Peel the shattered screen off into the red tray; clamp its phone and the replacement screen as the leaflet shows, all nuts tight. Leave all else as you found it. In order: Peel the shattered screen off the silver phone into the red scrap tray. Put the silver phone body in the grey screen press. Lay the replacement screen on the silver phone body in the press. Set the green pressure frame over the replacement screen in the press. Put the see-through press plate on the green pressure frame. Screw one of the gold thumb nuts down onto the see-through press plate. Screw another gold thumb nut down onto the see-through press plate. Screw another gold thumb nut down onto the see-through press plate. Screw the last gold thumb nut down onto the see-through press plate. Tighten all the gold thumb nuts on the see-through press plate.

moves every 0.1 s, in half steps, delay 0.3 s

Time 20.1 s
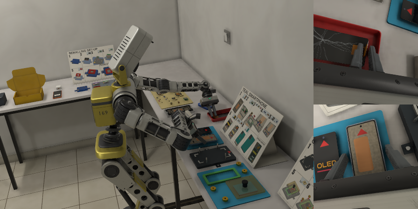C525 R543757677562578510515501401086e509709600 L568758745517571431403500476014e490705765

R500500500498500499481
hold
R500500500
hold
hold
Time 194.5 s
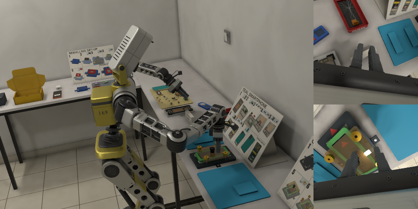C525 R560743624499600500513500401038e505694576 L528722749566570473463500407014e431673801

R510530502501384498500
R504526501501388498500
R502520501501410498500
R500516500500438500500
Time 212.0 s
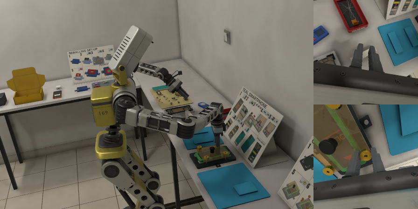C525 R559752650500600500520500598025e515691593 L528722749566570473463500407014e431673801

R500500500502612501500
R500500500500612500500
R500500500500612500500
R500498500500612500500
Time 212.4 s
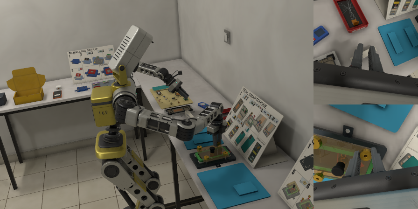C525 R559752650500600500586500551025e514693594 L528722749566570473463500407014e431673801

R500498500500612500500
R500498500500612500500
R498498499500612500500
R498498499500612500500
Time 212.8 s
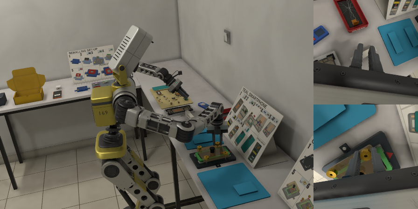C525 R559752650500600500595500470025e514696594 L528722749566570473463500407014e431673801

R498498499500614500500
R500500500500614500500
R502500501500614500500
R500500500500614500500
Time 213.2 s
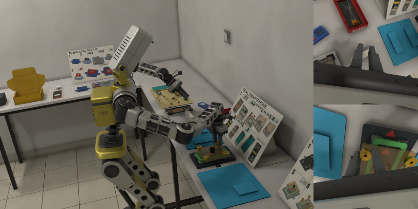C525 R559752650500600500542500409026e513698594 L528722749566570473463500407014e431673801

R500500500500612500500
R500500500500612500500
R500500500502614501500
R499500502500614500500e492524510
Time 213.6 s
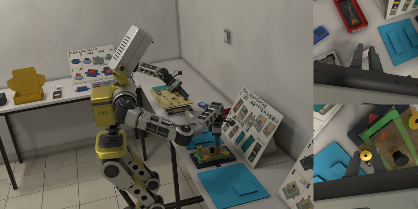C525 R559752650500600500451500413026e512701595 L528722749566570473463500407014e431673801

R500500500500614500500
R500500500500606500500
R500502500500566500500
hold
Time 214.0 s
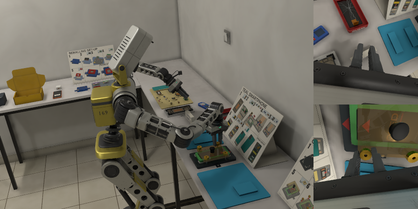C525 R559752650500600500405500469026e511705597 L528722749566570473463500407014e431673801

hold
R500502500500502500500
hold
hold
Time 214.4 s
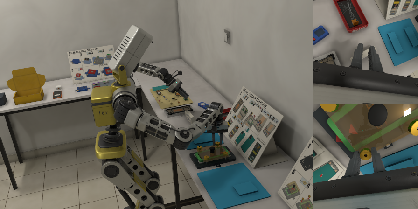C525 R559752650500600500400500508025e510706598 L528722749566570473463500407014e431673801

R500502500500500500513
hold
hold
hold
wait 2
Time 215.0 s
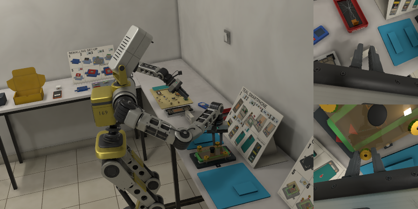C525 R559752650500600500400500508025e510706598 L528722749566570473463500407014e431673801

R500498500
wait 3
R500480500500478500500
R492460499500456500500
R467454491500448500500
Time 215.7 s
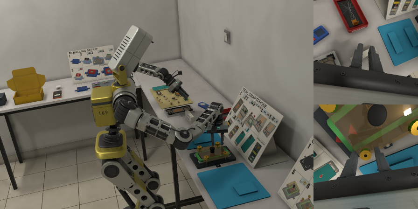C525 R559752650500600500400500508038e510706597 L528722749566570473463500407014e431673801

R440460484500448500500e493474448
R422476479500450500500e484480438
R416494479499450502500
R423512482499448502500
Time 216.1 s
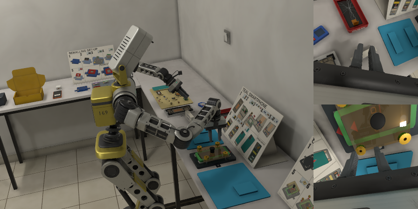C525 R550742648501600500405501468038e510702591 L528722749566570473463500407014e431673801

R437524485499448502500
R461536491499448502500
R483540495499452502500
R494534498500470500500
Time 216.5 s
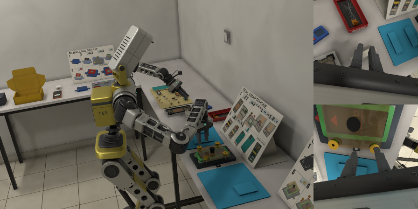C525 R536744645501600500421500438038e505702581 L528722749566570473463500407014e431673801

R498524499
R500512500
hold
hold
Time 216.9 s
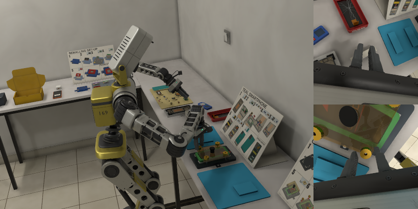C525 R533752644500600500438500422038e503704579 L528722749566570473463500407014e431673801

hold
R500500500500500500478
hold
hold
hold
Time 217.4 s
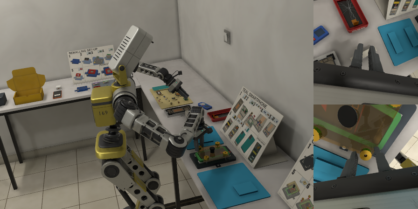C525 R533752644500600500437500422036e503704579 L528722749566570473463500407014e431673801

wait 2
R500500500500544500500
R500500500500588500500
R500500500502606501500
R500500500502598501500
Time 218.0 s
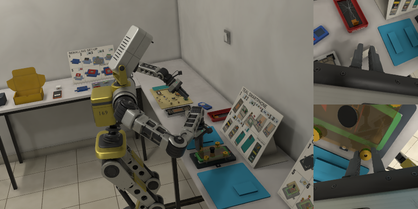C525 R533752644500600500422500437026e503705579 L528722749566570473463500407014e431673801

R500500500500562500500
hold
hold
R500500500500502500500
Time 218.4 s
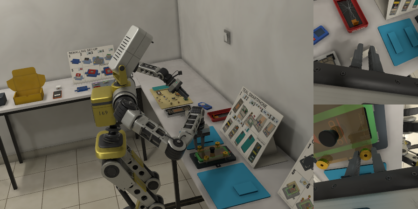C525 R534752644500600500401500488025e501708580 L528722749566570473463500407014e431673801

hold
R500500500500504500500
R500500500500520500500
R500500500500536500500
R500500500500528500500
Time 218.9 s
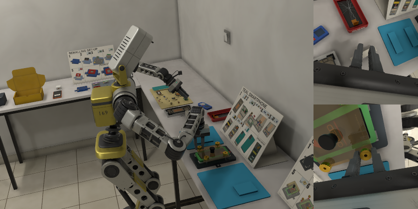C525 R534752644500600500401500490025e501708580 L528722749566570473463500407014e431673801

hold
hold
R500500500500500500513
hold
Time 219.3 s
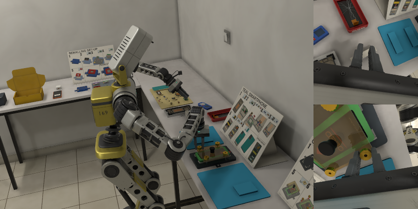C525 R534752644500600500400500507025e501709581 L528722749566570473463500407014e431673801

hold
hold
hold
hold
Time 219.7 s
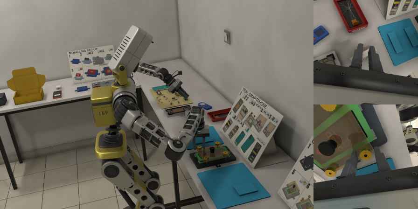C525 R534752644500600500400500507038e501709581 L528722749566570473463500407014e431673801

R500476500
R500452496498494499500
R497442481489466500500e518458492
R495446465479436498500e525424480
R496460455474416494500e521404470
R499474450472408489500e503424465
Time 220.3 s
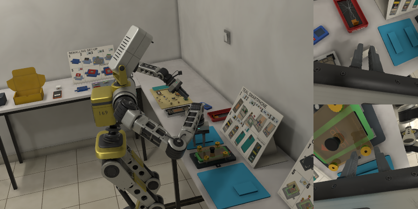C525 R533744642501600497400501496038e503704580 L528722749566570473463500407014e431673801

R501482449474404483500
R502484453476402479500
R502482458480404475500
R501482460487404473500
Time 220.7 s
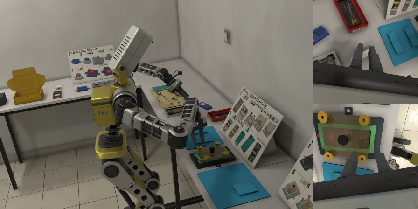C525 R533737632517597482424501434038e504689572 L528722749566570473463500407014e431673801

R501482461492402471500
R499482465497404471500
R497482471501410470500
R495482476506414474500
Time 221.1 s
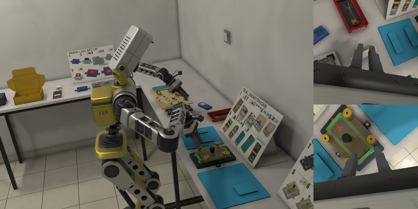C525 R533733623546589496488501401038e488684556 L528722749566570473462500407014e431673801

R493484480508426480500
R494486483509440482500
R495488485510450485500
R496490488509460489500
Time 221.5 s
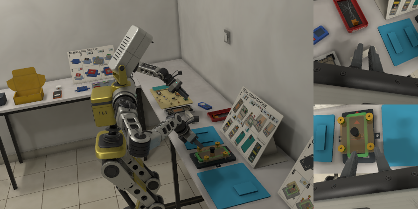C525 R532729617553577534554500416038e460675543 L528722749566570473463500407014e431673801

R499492491507470492500
R500496496504484495500
R499498497501494498500
hold
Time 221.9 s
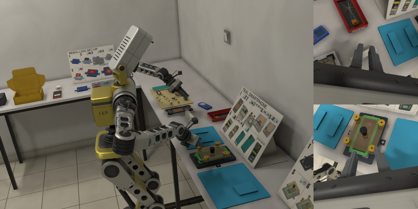C525 R531727615548571551573500432038e450672542 L528722749566570473463500407014e431673801

hold
hold
hold
hold
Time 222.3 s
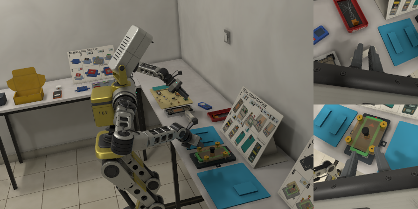C525 R531727614547571553575500434038e450671542 L528722749566570473463500407014e431673801

hold
hold
hold
hold
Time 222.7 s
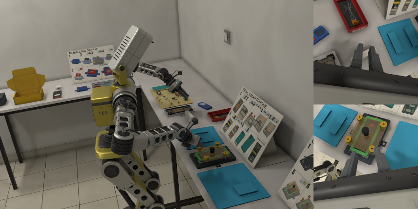C525 R531727614547571553575500434038e450672542 L528722749566570473463500407014e431673801

hold
hold
hold
hold
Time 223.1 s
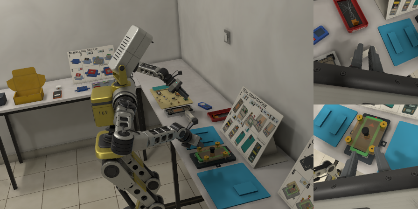C525 R531727614547571553575500434038e450672542 L528722749566570473463500407014e431673801

done
